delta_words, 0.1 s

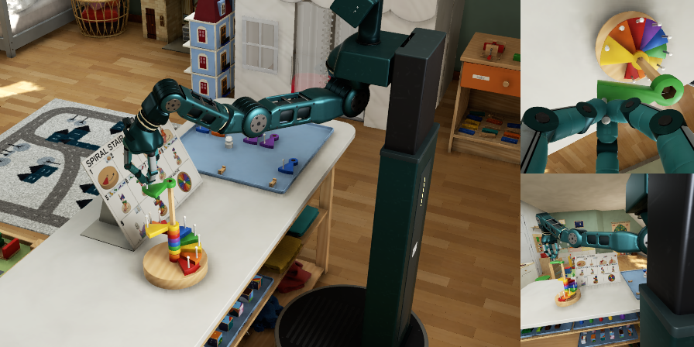R -281 1001 1611, 1 100 2, 100 -1 6, 0, tips 0 -9 152, 6 3 152, -6 3 152. Base. Camera 1327, 0 52 85, 100 -1 0

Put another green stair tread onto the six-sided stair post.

R down 11 tipaway 0t500512493i488490492m514487489 B500500500
